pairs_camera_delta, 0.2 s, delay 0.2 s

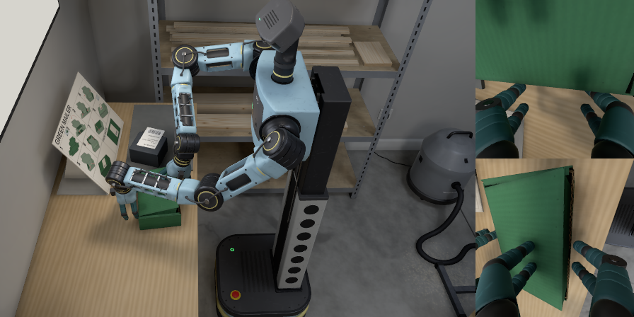R -236 104 1631, -32 70 64, 93 11 35, 56, tips 19 -37 131, 19 35 131, -19 35 131, -19 -37 131. L -383 162 1611, -3 50 86, 17 85 -49, 84, tips 18 50 131, 19 -50 131, -19 -50 131, -19 50 131. Base. Camera 1324, 6 -71 -70

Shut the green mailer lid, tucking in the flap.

R: position x=+0 y=+10 z=+9 rotation rx=+0.9 ry=+6.5 rz=-6.5 grip=-30 thumb thumb_x=+0 thumb_y=+10 thumb_z=-1 index index_x=+0 index_y=-15 index_z=-2 middle middle_x=+0 middle_y=-15 middle_z=-2 ring ring_x=+0 ring_y=+14 ring_z=-1 | L: position x=+0 y=+0 z=+0 rotation rx=+0.0 ry=-0.1 rz=-0.1 grip=-1 thumb thumb_x=+1 thumb_y=+0 thumb_z=+1 index index_x=+0 index_y=+0 index_z=+0 middle middle_x=+0 middle_y=+0 middle_z=+0 ring ring_x=+0 ring_y=+0 ring_z=+0 | base forward=+0 left=+0 turn_left=+0.0
